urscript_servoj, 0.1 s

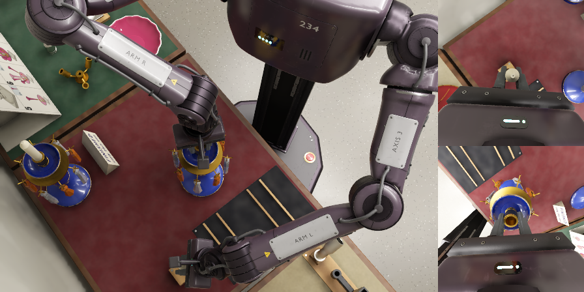R joints 105 30 -121 129 -64 -4 -34, 322 -104 265, 0 0 -100, 63 -78 0, 27. L joints 62 15 -90 58 -42 -3 -123, 585 -27 125, 20 -45 -87, -92 -40 0, 19. Torso joints 916. Base. Camera 656 92 1387, -30 -13 -95, -44 90 2
servoj([1.8333, 0.5222, -2.1082, 2.2570, -1.1152, -0.0735, -0.5914]) # right
rq_move(192) # right
servoj([1.0826, 0.2613, -1.5759, 1.0064, -0.7344, -0.0611, -2.1387]) # left
rq_move(211) # left
set_torso([0.916])
set_base([0.000, 0.000, 0.0000])

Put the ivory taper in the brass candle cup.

servoj([1.7930, 0.5391, -2.0682, 2.2524, -1.1539, -0.0879, -0.1688]) # right
rq_move(255) # right
servoj([1.1254, 0.3922, -1.5502, 1.2480, -0.8104, -0.1037, -2.0892]) # left
rq_move(255) # left
set_base([0.000, 0.000, -0.0001])
